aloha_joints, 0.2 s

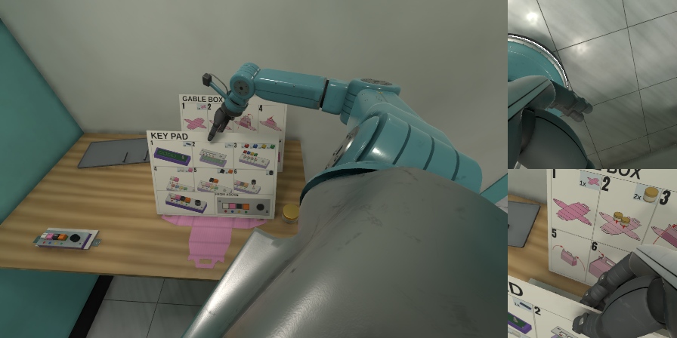R joints 17 73 -17 97 71 -62 91, 474 -450 255, 25 63 -73, 43 -75 -50, 1, tips 16 39 125, 21 55 126, 4 55 125. L joints -36 35 -19 98 45 -13 146, 220 240 -21, 80 -56 -24, 21 -11 97, 96, tips 15 12 123, 21 -106 124, 4 -106 125. Torso joints 419. Base. Head -58 48. Camera 77 -67 694, 36 -57 -74, -85 -53 0
[-0.633, 0.609, -0.328, 1.717, 0.788, -0.220, 2.555, 1.00, 0.015, 0.012, 0.123, 0.021, -0.106, 0.124, 0.004, -0.106, 0.125, 0.300, 1.279, -0.301, 1.697, 1.233, -1.085, 1.591, 0.01, 0.016, 0.039, 0.125, 0.021, 0.055, 0.126, 0.004, 0.055, 0.125, 0.419, 0.000, 0.000, 0.000, -1.012, 0.836]

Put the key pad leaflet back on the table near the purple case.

[-0.633, 0.609, -0.329, 1.717, 0.789, -0.218, 2.555, 1.00, 0.015, 0.012, 0.123, 0.021, -0.106, 0.124, 0.004, -0.106, 0.125, 0.266, 1.311, -0.291, 1.760, 1.203, -1.068, 1.649, 0.00, 0.016, 0.043, 0.123, 0.021, 0.051, 0.125, 0.004, 0.052, 0.125, 0.419, 0.000, 0.000, 0.000, -1.009, 0.836]
